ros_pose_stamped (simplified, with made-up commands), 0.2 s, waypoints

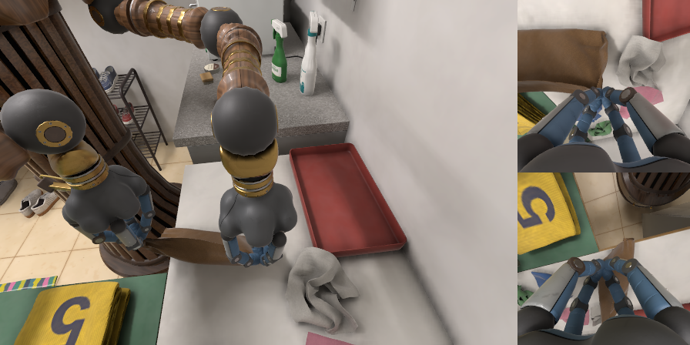R 483 -307 968, 0 -3 -100, 59 81 -3, 0, tips 0 -10 178, 11 2 179, -2 6 179, -12 -3 177. L 753 -261 968, 9 -13 -99, 59 80 -5, 5, tips 0 9 180, 7 -3 179, 1 -15 177, -7 -3 180. Base. Camera 834 -445 1419, -26 62 -74, 94 33 -5
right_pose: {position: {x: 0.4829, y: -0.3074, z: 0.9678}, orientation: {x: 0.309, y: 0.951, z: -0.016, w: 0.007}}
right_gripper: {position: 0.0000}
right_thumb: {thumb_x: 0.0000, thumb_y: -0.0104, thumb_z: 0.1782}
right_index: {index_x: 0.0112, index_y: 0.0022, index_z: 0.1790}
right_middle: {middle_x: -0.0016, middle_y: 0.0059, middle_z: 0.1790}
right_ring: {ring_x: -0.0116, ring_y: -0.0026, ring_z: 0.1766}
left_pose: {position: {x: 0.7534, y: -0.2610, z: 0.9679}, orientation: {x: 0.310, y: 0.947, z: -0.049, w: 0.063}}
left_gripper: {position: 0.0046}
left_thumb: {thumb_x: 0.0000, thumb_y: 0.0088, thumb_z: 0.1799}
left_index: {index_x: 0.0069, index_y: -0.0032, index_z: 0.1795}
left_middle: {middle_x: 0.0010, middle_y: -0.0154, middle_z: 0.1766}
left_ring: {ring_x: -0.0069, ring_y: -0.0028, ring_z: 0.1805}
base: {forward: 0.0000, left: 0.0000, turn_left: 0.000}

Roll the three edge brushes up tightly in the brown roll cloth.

right_pose: {position: {x: 0.4852, y: -0.3185, z: 0.9628}, orientation: {x: 0.309, y: 0.951, z: -0.014, w: 0.007}}
right_thumb: {thumb_x: 0.0000, thumb_y: 0.0094, thumb_z: 0.1650}
right_index: {index_x: -0.0192, index_y: -0.0002, index_z: 0.1569}
right_middle: {middle_x: 0.0001, middle_y: -0.0234, middle_z: 0.1567}
right_ring: {ring_x: 0.0134, ring_y: 0.0000, ring_z: 0.1596}
left_pose: {position: {x: 0.7565, y: -0.2721, z: 0.9630}, orientation: {x: 0.310, y: 0.946, z: -0.053, w: 0.075}}
left_gripper: {position: 0.0000}
left_thumb: {thumb_x: 0.0000, thumb_y: -0.0143, thumb_z: 0.1639}
left_index: {index_x: -0.0239, index_y: 0.0004, index_z: 0.1565}
left_middle: {middle_x: -0.0004, middle_y: 0.0091, middle_z: 0.1601}
left_ring: {ring_x: 0.0249, ring_y: -0.0003, ring_z: 0.1571}
